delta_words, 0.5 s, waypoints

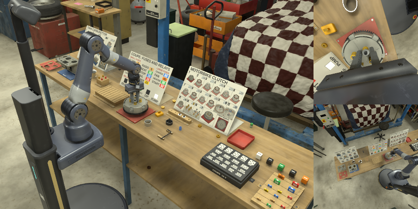R -135 987 1564, 0 100 0, -83 0 -56, 26. Base. Camera 1099, 0 55 84, 100 0 0

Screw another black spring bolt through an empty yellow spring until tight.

R right 0 ccw 61 B500500500
